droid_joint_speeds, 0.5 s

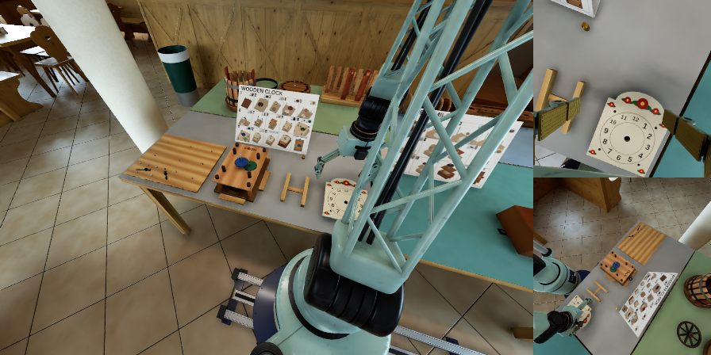R joints 52 24 142 7 14 -26, 322 -352 65, 2 3 -100, -53 -84 -3, 176. Torso joints 36. Base. Head -30 50. Camera 46 171 671, 55 -32 -77, -50 -87 0

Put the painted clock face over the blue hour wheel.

[0.13, 0.06, -0.01, 0.08, -0.05, -0.13, 0.00, 0.000, 0.000, 0.000, 0.000, 0.00, 0.00]
